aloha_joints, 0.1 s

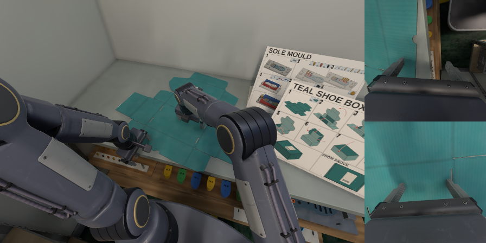R joints -50 71 -12 58 -16 58 58, 522 188 17, 24 -3 -97, -11 -99 0, 110. L joints 23 0 -8 140 -22 18 -110, 293 325 16, 28 -3 -96, -95 10 -28, 110. Torso joints 472. Base. Head 23 50. Camera 42 31 630, 59 25 -77, 39 -92 0
[0.395, -0.007, -0.142, 2.450, -0.389, 0.315, -1.917, 1.00, -0.864, 1.237, -0.214, 1.004, -0.280, 1.011, 1.010, 1.00, 0.472, 0.000, 0.000, 0.000, 0.397, 0.881]

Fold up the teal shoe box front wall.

[0.395, -0.008, -0.141, 2.448, -0.388, 0.318, -1.917, 1.00, -0.862, 1.247, -0.213, 1.008, -0.279, 0.999, 1.012, 1.00, 0.471, 0.000, 0.000, 0.000, 0.396, 0.879]
